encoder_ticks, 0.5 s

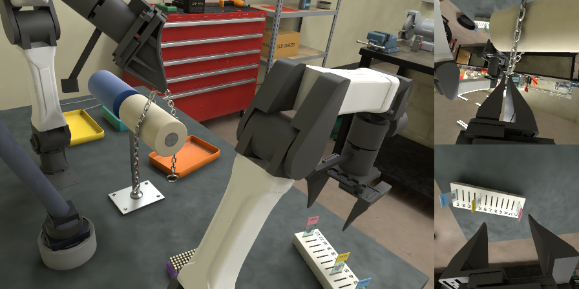R joints 1 27 72 83 89 -3, 398 -296 119, -4 1 -100, -6 100 1, 75. L joints 84 2 65 71 127 36, 178 -47 328, 65 -47 -59, 56 83 -4, 6. Camera -95 -516 535, 57 65 -50, 78 -62 8
2056,2353,2870,2991,3064,2018,75,3003,2071,2788,2851,3489,2460,6

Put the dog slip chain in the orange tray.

2056,2353,2870,2991,3064,2018,75,2966,2223,2604,2805,3434,2398,0
